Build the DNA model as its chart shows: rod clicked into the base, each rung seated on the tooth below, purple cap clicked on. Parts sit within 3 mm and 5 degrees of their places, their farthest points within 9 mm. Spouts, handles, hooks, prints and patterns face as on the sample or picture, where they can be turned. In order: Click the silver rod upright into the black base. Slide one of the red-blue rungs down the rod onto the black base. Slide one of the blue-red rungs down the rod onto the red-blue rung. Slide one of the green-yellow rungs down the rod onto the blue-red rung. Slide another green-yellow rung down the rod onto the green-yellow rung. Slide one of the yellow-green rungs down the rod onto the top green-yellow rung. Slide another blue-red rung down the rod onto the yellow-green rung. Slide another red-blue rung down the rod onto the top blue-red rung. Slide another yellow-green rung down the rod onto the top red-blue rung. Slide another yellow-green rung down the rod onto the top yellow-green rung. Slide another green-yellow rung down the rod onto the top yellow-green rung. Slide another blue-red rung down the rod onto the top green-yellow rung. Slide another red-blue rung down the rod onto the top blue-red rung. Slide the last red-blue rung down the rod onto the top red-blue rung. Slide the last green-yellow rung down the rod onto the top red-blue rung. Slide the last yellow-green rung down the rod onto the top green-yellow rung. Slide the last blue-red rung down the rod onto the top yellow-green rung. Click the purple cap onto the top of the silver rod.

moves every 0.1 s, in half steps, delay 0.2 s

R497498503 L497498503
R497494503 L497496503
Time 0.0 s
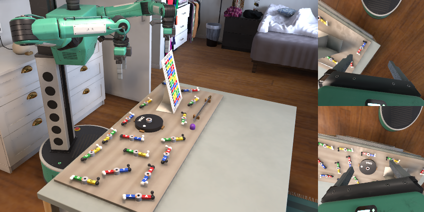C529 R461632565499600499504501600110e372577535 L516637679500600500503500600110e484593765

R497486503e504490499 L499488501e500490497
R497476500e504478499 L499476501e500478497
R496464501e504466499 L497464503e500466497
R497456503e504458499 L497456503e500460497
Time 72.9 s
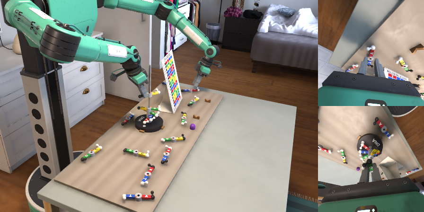C529 R487657549533593518451501587012e428570464 L557680647464593496512500401021e508582692

R498538499
R498522499
hold
R496502498500500500510
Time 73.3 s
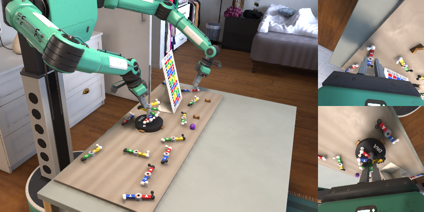C529 R487666549533593518451501587012e428575465 L557680647464593496512500401021e508582692

hold
hold
hold
hold
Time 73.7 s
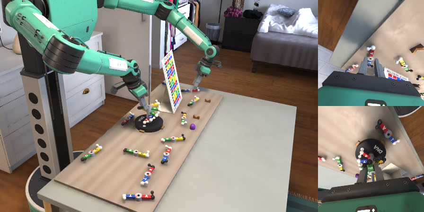C529 R487667549533593518451500587022e428575465 L557680647464593496512500401021e508582692

hold
R498496499
R498486499
R496474500
R494456499
R489444500500498500500
R475448502500490500500
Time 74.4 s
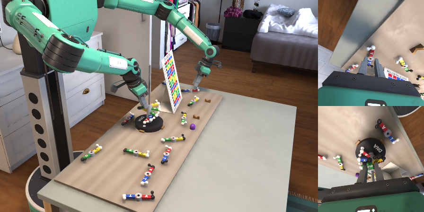C529 R487663549532593518451500587022e428573464 L557680647464593496512500401021e508582692

R458464506500482500500e487468486
R443488510500474500500e486480487
R437506514500466500500e486490487
R440532513500462500500e490510493
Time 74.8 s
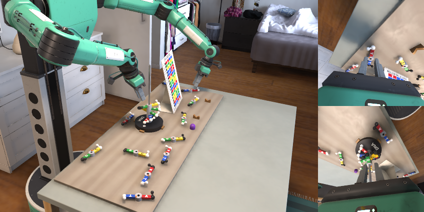C529 R483654549531593520445500584022e426567462 L557680647464593496512500401021e508582692

R450550511500462500500e496518498
R457568508502462501500e502526505
R465574506502464501500e509526510
R469576506500468500500e513530514
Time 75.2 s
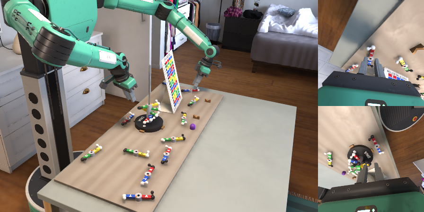C529 R471660552525593527426501567022e424568461 L557680647464593496512500401021e508583692

R476572505500474500500e516530518
R484554502500484500500
R491534501
R494516499500498500500
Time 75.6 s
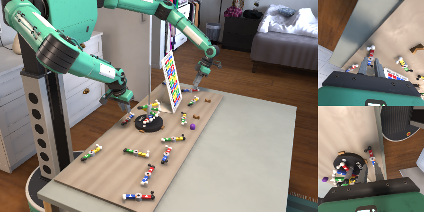C529 R465678554517593533411500546022e426576464 L557680647464593496512500401021e508582692

hold
hold
hold
hold
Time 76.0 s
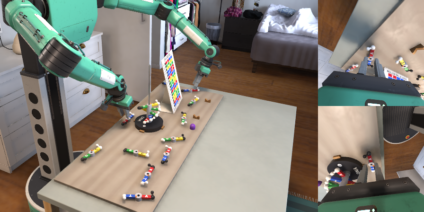C529 R464681554516593533410500544022e426577464 L557680647464593496512500401021e508582692

R498508499
R498520499
R498532499
R497536501
R498530499
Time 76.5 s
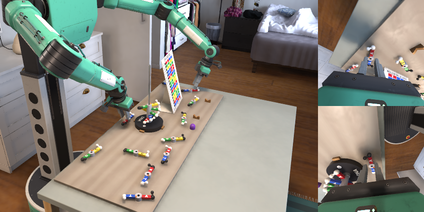C529 R464685554516593533410499545022e426580465 L557680647464593496512500401021e508582692

R497520501
R498510499
hold
hold
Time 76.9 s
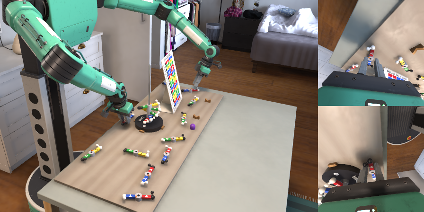C529 R464690554516593533410500545022e426584466 L557680647464593496512500401021e508582692

R497498501500500500479
hold
hold
hold
R496498498
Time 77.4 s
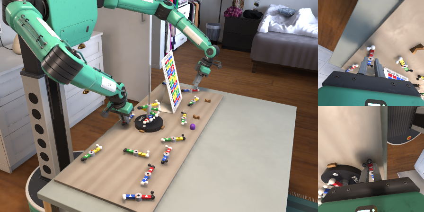C529 R464690554516593533410499544012e426584466 L557680647464593496512500401021e508582692

hold
R496496498
R498488499
R498476499
R497454501e505464493
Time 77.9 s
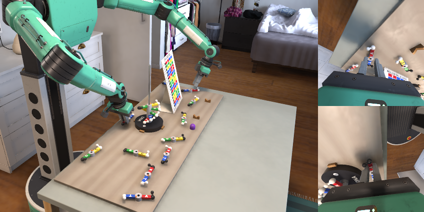C529 R464689554516593533410500545012e426583466 L557680647464593496512500401021e508582692

R498432499e503448488
R501412498e501436487
R505398498e499424487
R508394497e498416488
